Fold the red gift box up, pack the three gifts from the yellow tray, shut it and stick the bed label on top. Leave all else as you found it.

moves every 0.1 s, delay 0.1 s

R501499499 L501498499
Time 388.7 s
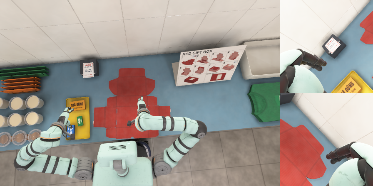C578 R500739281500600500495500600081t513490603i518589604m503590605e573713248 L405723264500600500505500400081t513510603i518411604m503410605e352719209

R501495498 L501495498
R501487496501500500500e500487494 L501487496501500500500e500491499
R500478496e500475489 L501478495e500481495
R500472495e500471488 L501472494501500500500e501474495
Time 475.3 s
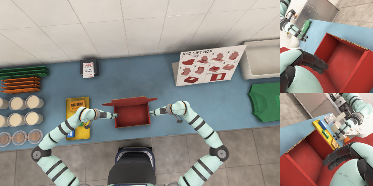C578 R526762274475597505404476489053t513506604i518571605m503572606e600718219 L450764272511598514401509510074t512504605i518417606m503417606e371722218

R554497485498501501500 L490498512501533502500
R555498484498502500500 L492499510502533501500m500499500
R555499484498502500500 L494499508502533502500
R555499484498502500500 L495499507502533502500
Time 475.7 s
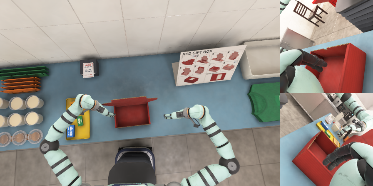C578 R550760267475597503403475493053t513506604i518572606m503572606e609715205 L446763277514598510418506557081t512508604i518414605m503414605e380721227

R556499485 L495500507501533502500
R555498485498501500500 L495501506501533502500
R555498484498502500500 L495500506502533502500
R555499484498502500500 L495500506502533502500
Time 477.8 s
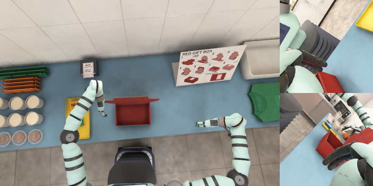C578 R594760256473596500404473499053t513506604i518572606m503572606e614711189 L440762283513599501495499600081t513508604i518414605m503413605e409710240

B515543512
B517550515
B518555517
B519555517
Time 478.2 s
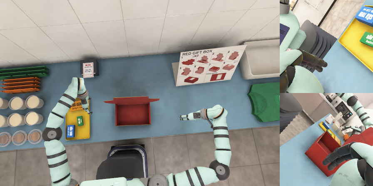C578 R567760268474597499404474495053t513506604i518572606m503572606e594711200 L412763288514599501491500600081t513508604i518414605m503413605e387711242

B518552515
B515546514
B512537511
B509525508
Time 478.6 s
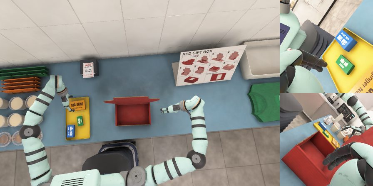C578 R540760278474597497404474490053t513506604i518572606m503572606e568711212 L384763291514599502486500599081t513508604i518414605m503413605e360710245

B504512504
hold
hold
hold
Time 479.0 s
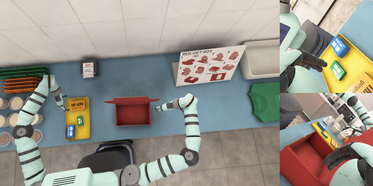C578 R534760280474597497404474489053t513506604i518572606m503572606e560711215 L378762292514599502485500599081t513508604i518414605m503413605e351710245

hold
hold
hold
hold
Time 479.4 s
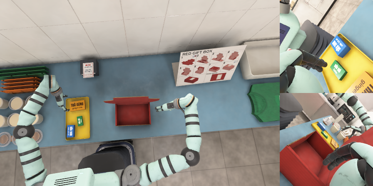C578 R534760280474597497404474489053t513506604i518572606m503572606e561711215 L378763292514599502485500599081t513508604i518414605m503413605e351710245

hold
hold
L504517497
L510535497
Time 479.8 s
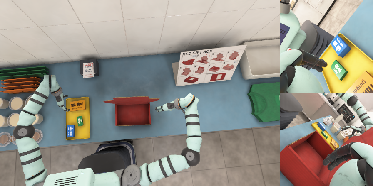C578 R534760280474596497404474489053t513506604i518572606m503572606e561711215 L379763292514599503485499599081t513508604i518414605m503413605e352710245

L514540497
L516535496
L510520496
hold
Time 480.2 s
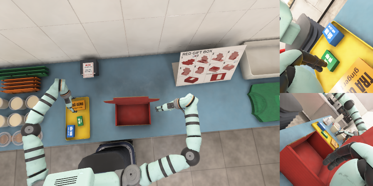C578 R534760280474597497404474489053t513506604i518572606m503572606e561711215 L385780291514599502486500599081t513508604i518414605m503413605e353721247

hold
hold
L499499498
hold
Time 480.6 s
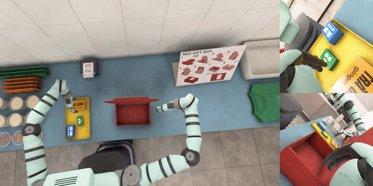C578 R534760280474597497404474489053t513506604i518572606m503572606e561711215 L385781291514599502485500599081t513508604i518414605m503413605e353722247

L498506499500501500500
L496520500500502500500
L496527501500502500500
L497525500
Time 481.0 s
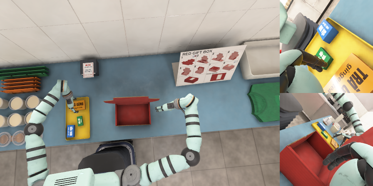C578 R534760280474597497404474489053t513506604i518572606m503572606e561711215 L385787291514599502487500599081t513508604i518414605m503413605e355724248

L498516498
L499506498
hold
hold
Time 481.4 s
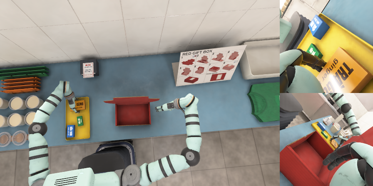C578 R534760280474597497404474489053t513506604i518572606m503572606e561711215 L384793292514599502488500599081t513508604i518414605m503413605e357729248

Lt500492501i500504500m500505500
hold
Li500504500
Lt500496500i500504500m500505500
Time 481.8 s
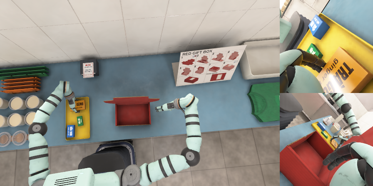C578 R534760280474597497404474489053t513506604i518572606m503572606e561711215 L384793292514599502488500599071t513501605i518418605m503418605e357729248

Lt500496500i500505500m500505500
Lt500501500i500499500m500505500
Lt500497500i500501500m500500499
Lt500491501i500504501m500501500
Lt500484501i500509501m500502500
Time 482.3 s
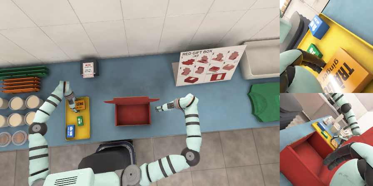C578 R534760280474597497404474489053t513506604i518572606m503572606e561711215 L384793292514599502488500599068t513501604i518420605m503420605e357729248

Lm500505500
L499487497i499509501
L499466497m500506500
L499463498
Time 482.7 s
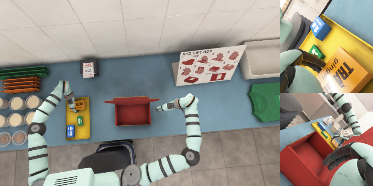C578 R534760280474597497404474489053t513506604i518572606m503572606e561711215 L384789292514599502488500599065t513498605i518420606m503420605e356728248

L500480497
hold
hold
hold
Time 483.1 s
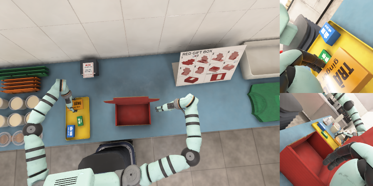C578 R534760280474597497404474489053t513506604i518572606m503572606e561711215 L384782291514599502488500599065t513498605i517421606m503421605e354722248

L499499498
L500494497500499500500
L506472496500491500500
L513453493500481500500
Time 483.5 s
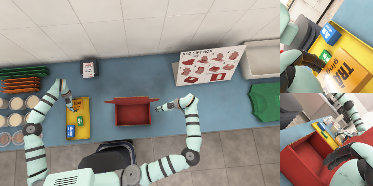C578 R534760280474597497404474489053t513506604i518572606m503572606e561711215 L385779291513599502485500599065t513498605i517421606m503421605e354722248

L523462486500474499500
L532480481500469499500
L537492478500467499500
L541496475500466499500
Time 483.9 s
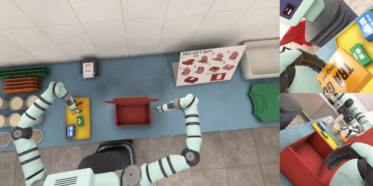C578 R534760280474596497404474489053t513506604i518572606m503572606e561711215 L396766286511599508447499585065t513498605i517421606m503421605e344718243

L543497473500466499500
L543498472500466498500
L544498474500467498500
L546498477500468498500e505511503
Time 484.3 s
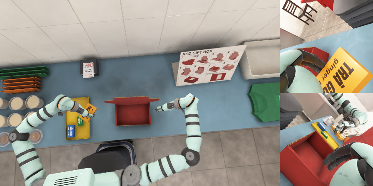C578 R534760280474596497404474489053t513506604i518572606m503572606e561711215 L415766275504599513412498547065t513498605i517421606m503421605e336725239

L554498485500477497500e523508513
L563498493500487497500
L567498499500491498500
L569498502500492499500
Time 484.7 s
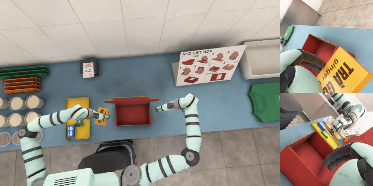C578 R534760280474597497404474489053t513506604i518572606m503572606e561712215 L440766270502599514402499519065t513498605i517421606m503421605e346726245

L568498504501492499500
L568498505501492499500
L568498506501492499500
L567499506502492499500
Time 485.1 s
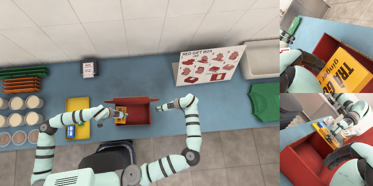C578 R534760280474597497404474489053t513506604i518572606m503572606e561711215 L471766272500599513400499507065t513498605i517421606m503421605e374725251

L561504507502492498500
L553511507501493498500e560503482
L533524504501496499500e542504485
L513535502502498499500
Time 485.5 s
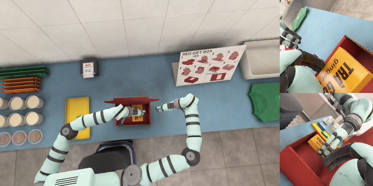C578 R535760280474597497404474489053t513506604i518572606m503572606e561711215 L496770276499599512400499496065t513498605i517421606m503421605e402725246

L502540502
L499540500
L499533498
L499524498501500500500t499490500i500506500m500503500e505523493
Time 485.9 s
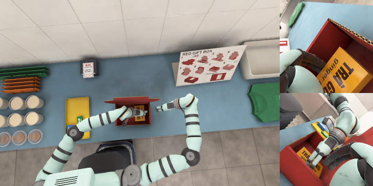C578 R534760280474597497404474489053t513506604i518572606m503572606e561711215 L498788277499599513400500495065t513498605i517421606m503421605e408733243

L500513498t500497500i500502500m500501500e504517494
Lt500501500i500499500m500499500
Lt500501500i500499500m500499500
Lt500501500i500498500m500498500
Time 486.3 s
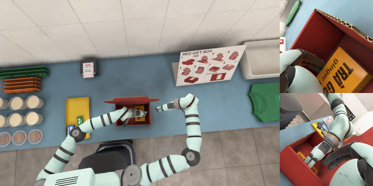C578 R534760280474597497404474489053t513506604i518572606m503572606e561711215 L498793277499599514400500495068t512500605i518419605m503420605e409739241

L498498498t500502500i500498500m500497500
Lt500504500i500496500m500496500
Li500498500m500496500
Lt500503500i500499500
Lt500502500i500499500
hold
Lt501501500
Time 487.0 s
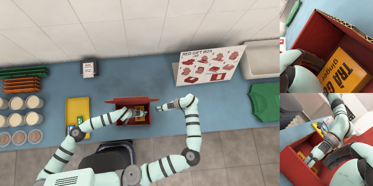C578 R534760280474597497404474489053t513506604i518572606m503572606e561711215 L498793277499599514400500495079t512506605i518415605m503414605e408739242

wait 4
L498497499
L497497500
hold
hold
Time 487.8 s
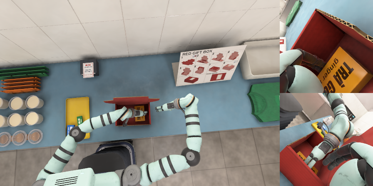C578 R534760280474597497404474489053t513506604i518572606m503572606e561711215 L498793277499599514400500495080t513506605i518414605m503414605e408739242

L499493498
L499468498e499475504
L497444498e496451507
L489441495e489450508
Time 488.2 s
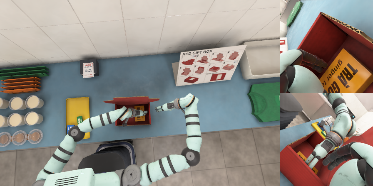C578 R534760280474597497404474489053t513506604i518572606m503572606e561711215 L497787277499599514400500495080t513506605i518414605m503414605e407734243

L478450493t500498500i500502500m500503500e476462509
L461467489498500500500t500495500i500504500m500505500
L446483486497500500500i500504500m500505500
L437493483497501500500t499496500i500504500m500505500
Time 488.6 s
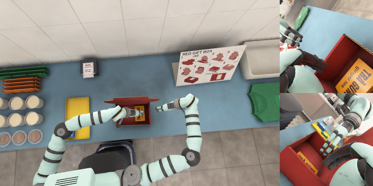C578 R534760280474596497404474489053t513506604i518572606m503572606e561712215 L488767274500599514400500495075t513504605i518417606m503417605e395716248

L433497482497501500500t499497500i500504500m500504500
L432498481497500501500t500497500i500502500m500501500
L432499481496500501500t500499500m500501500
L433499481t500498500i500501500m500502500
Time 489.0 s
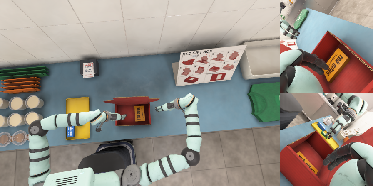C578 R534760280474596497404474489053t513506604i518572606m503572606e561712215 L460765268501599512400501495065t512500605i518422606m503422605e365712249

L433499482496500501500t500492500i500505500m500504500
L432499482495500501500t500499500i500501500m500501500e443499471
L432499482495501501500t500502500
L433499482493501501500
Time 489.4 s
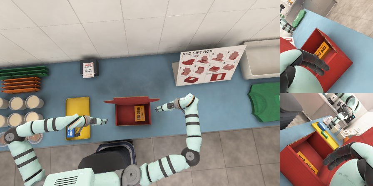C578 R534760280474596497404474489053t513506604i518572606m503572606e561711215 L430765260501600507400501495058t513495605i518425606m503424605e337711238

L433500483490501501500
L433500483489501501500
L435501483490500500500
L442509485491500500500
